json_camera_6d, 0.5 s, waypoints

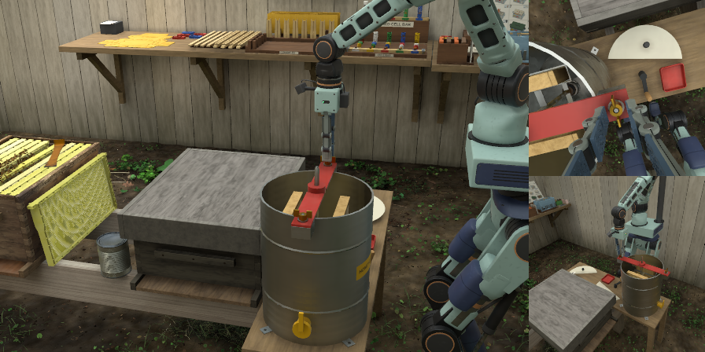R 172 -67 1626, 3 92 40, 26 -39 88, 28. Base. Camera 1000, -2 -92 -40
{"arm": {"position": [0.172, -0.067, 1.626], "rotation": [-0.965, -0.080, 0.249, 0.260, -0.394, 0.882], "gripper": 0.028}, "base": [0.000, 0.000, 0.000]}

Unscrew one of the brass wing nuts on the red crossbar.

{"arm": {"position": [0.172, -0.067, 1.625], "rotation": [-0.965, -0.082, 0.248, 0.260, -0.393, 0.882], "gripper": 0.001}, "base": [0.000, 0.000, 0.000]}
